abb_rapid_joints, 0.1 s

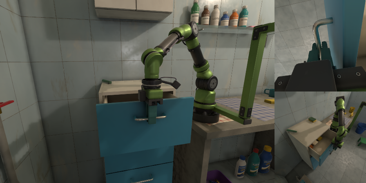R joints -12 29 21 92 -32 71 16, 401 210 125, 0 0 -100, 1 -100 0, 10. Camera 541 637 337, -20 -95 -22, -98 21 -2
MoveAbsJ [-12.3,29.4,20.8,92.1,-31.6,71.4,16.4], vmax, fine, tool0;
g_MoveTo 9.7;

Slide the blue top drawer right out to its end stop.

MoveAbsJ [-13.9,30.3,20.7,90.6,-31.9,72.1,18.2], vmax, fine, tool0;
g_MoveTo 0.1;
